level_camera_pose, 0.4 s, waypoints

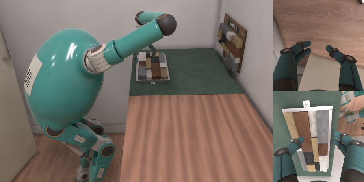R 27 574 1414, 4 100 0, -100 4 3, 79, tips 0 -49 146, 12 47 147, -12 47 147. L -655 1236 1580, -6 100 5, -2 5 -100, 40, tips 0 29 146, 12 -28 147, -12 -28 147. Base. Camera 1484, -2 49 87, 100 3 0
R507643603504600500400504503079t500500500i500500500m500500500 L336809645494600505498505400040t500500500i500500500m500500500 B500500500

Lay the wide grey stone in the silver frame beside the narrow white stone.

R515636606501600500400501503079
